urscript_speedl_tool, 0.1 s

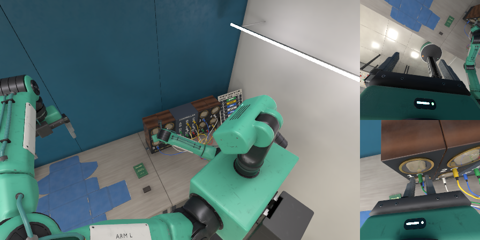R -147 1067 914, -30 74 60, 89 -1 45, 26. L -400 503 397, 0 100 0, 71 0 70, 110. Base. Camera 1283, 1 70 71, 100 -1 0

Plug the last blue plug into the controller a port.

speedl(in_tool([0.068, 0.069, -0.184, -0.20, -0.05, 0.22]), a=5) # right
rq_move(195) # right
speedl(in_tool([0.000, 0.000, 0.000, 0.00, 0.00, 0.00]), a=5) # left
rq_move(0) # left
set_base([0.000, 0.000, 0.00])
